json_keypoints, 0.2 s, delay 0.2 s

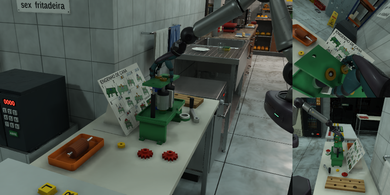R 592 -206 1012, 1 2 -100, 93 -36 0, 83, tips 15 -1 124, 21 97 125, 4 98 125, -13 98 122, -27 93 108. Base. Camera 612 1075 1380, 4 -94 -34, -100 -5 1
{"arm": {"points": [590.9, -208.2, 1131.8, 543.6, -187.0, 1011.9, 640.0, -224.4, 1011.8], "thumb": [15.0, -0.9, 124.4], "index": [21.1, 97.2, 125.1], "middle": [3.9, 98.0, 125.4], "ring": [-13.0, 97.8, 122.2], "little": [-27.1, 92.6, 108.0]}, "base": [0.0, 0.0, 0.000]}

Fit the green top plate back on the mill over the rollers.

{"arm": {"points": [595.7, -199.4, 1147.3, 552.6, -189.6, 1027.3, 635.3, -221.0, 1027.7], "thumb": [16.3, 48.1, 116.4], "index": [21.5, 69.5, 125.1], "middle": [3.8, 84.2, 125.0], "ring": [-13.0, 90.5, 122.6], "little": [-27.1, 93.1, 108.1]}, "base": [0.1, 0.1, 0.000]}
